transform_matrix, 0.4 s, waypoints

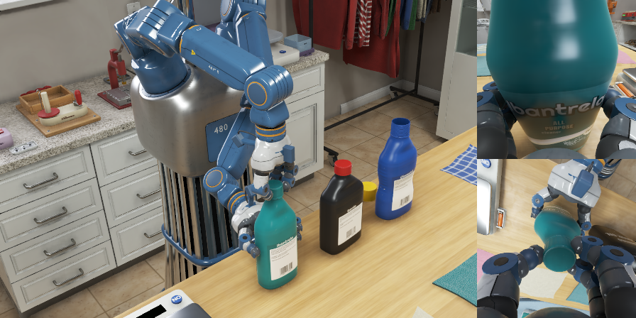R 640 -222 1153, 0 0 -100, -31 95 0, 27, tips 0 -25 115, 16 25 116, -16 23 116. L 632 -219 1008, 98 -5 -17, -5 -100 0, 92, tips 0 58 116, 15 -56 118, -15 -57 118. Camera 1395 -824 1765, -72 49 -49, 60 80 -7
right matrix: -0.950 -0.311 0.003 0.640 -0.311 0.950 0.003 -0.222 -0.004 0.002 -1.000 1.153; gripper: 0.027; thumb: 0.000 -0.025 0.115; index: 0.016 0.025 0.116; middle: -0.016 0.023 0.116
left matrix: 0.168 -0.049 0.985 0.632 -0.008 -0.999 -0.049 -0.219 0.986 0.000 -0.168 1.008; gripper: 0.092; thumb: 0.000 0.058 0.116; index: 0.015 -0.056 0.118; middle: -0.015 -0.057 0.118

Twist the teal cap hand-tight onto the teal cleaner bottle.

right matrix: -0.886 0.464 -0.001 0.637 0.464 0.886 -0.003 -0.222 0.000 -0.003 -1.000 1.149; gripper: 0.011; thumb: 0.000 -0.011 0.108; index: 0.000 0.011 0.108; middle: 0.000 0.013 0.109
left matrix: 0.169 -0.049 0.984 0.632 -0.009 -0.999 -0.048 -0.219 0.986 -0.001 -0.169 1.008; gripper: 0.077; thumb: 0.000 0.036 0.116; index: 0.015 -0.038 0.118; middle: -0.015 -0.040 0.119
